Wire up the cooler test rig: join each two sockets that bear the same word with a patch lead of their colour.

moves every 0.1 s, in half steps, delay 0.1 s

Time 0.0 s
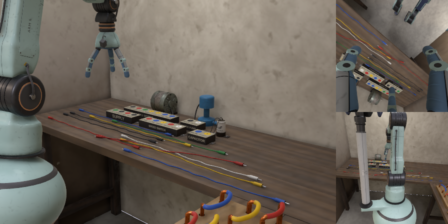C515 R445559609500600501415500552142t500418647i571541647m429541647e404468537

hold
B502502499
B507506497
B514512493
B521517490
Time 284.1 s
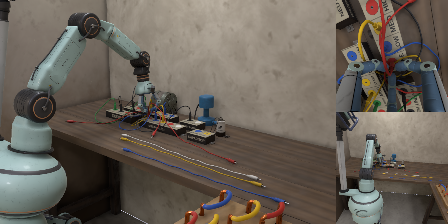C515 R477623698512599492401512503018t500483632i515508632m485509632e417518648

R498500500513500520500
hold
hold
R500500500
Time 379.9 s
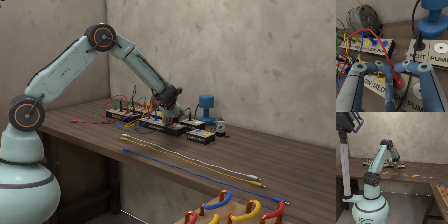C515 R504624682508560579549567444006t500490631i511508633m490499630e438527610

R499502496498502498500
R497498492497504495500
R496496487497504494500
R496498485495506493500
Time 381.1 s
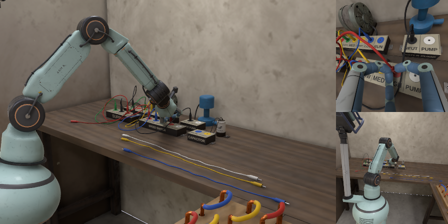C515 R502623675520564574547560436006t500490631i511508633m491498630e432521608

R500504498
hold
R500504498500502500500
hold
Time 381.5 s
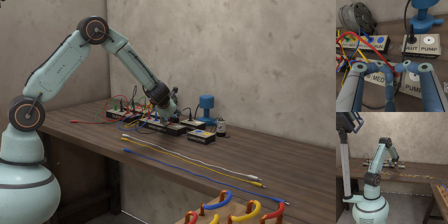C515 R502623675520564574547560436006t500490631i511508633m491498630e432521608

hold
R500506500
R500508500
R500512500
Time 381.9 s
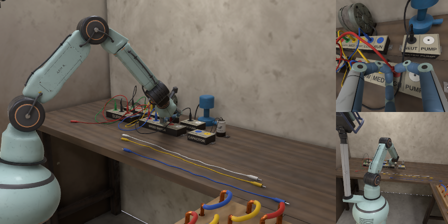C515 R502623675521563574547560436006t500490631i511508633m491498630e432521608

R500512500
R500510500
R500512500
hold
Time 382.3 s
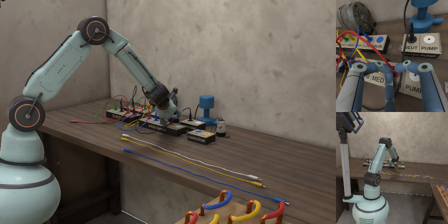C515 R502624675521563574547560436006t500489631i511508633m491497630e433521608

hold
hold
hold
R500506500t500507496i486491490m510500494
R500504500496500501500t500503499i492494494m504503498
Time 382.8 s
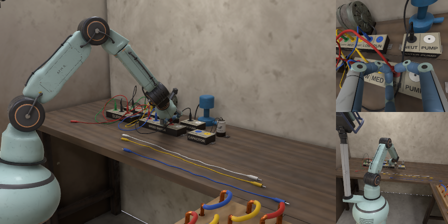C515 R502624675521563574547560435006t500489631i511508633m491497630e433521608

R500502500483500506500t500497501i500499498m497507501
R500498502470502512500t500495501i503500499m494509502
R501496504460504515500t500495502m494510503
R503492505453504516500t500496501i503501500m496507502
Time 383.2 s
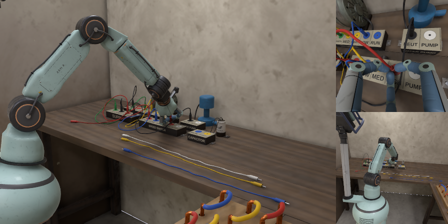C515 R502624675517575563543552426013t500485632i513508632m488504631e431520609

R504488503449506515500t500499500m499503501
R506490501447506517500i501500500
R506492499447506515500i499500500
R506494497447506515500i499500500
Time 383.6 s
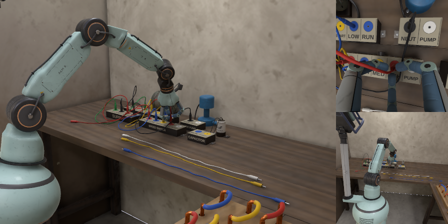C515 R503623675509594532536527411018t500483632i515508632m485509633e431523614

R504496499454506514500
R502498498462506511500
R500500498477504505500
hold
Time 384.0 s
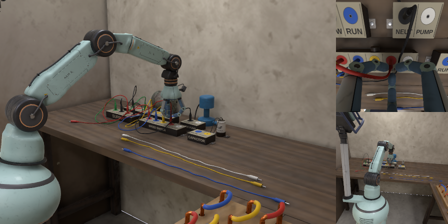C515 R503622674501600501531501405017t500483632i514508632m485509633e436533623

hold
R500502502t500505500i496497500m504497500
R499502504
Rt500504500i496497500m505497500
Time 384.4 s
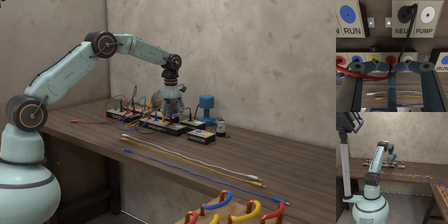C515 R503622674501600500531500405013t500486632i513507633m487507633e436535624

Rt500501499i497498498m503498498
Rt500507495i490494492m510494492
Rt500512491i484491486m516491486
R500506500i486493489
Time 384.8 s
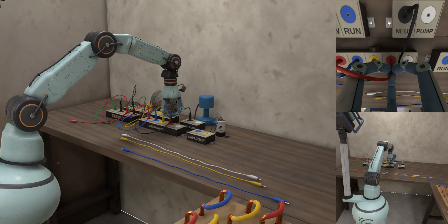C515 R503622675501600500531500405003t500489631i508504630m492504631e436535624

R500510500t500511493i487493490m514493489
R500516500t500510494m513493490
R500522500500500502500i488493491
R500528500t500509494m512493491
